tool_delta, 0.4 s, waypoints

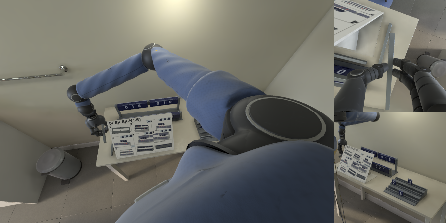R -457 817 451, -3 100 -1, -92 -4 -39, 6, tips 0 -15 175, 15 13 178, -15 13 178. Base. Head -41 52. Camera 953, 0 79 61, 100 0 0

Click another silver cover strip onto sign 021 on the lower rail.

R467393456500503456494t500531482i500474487m500473487 B500500500 E501500
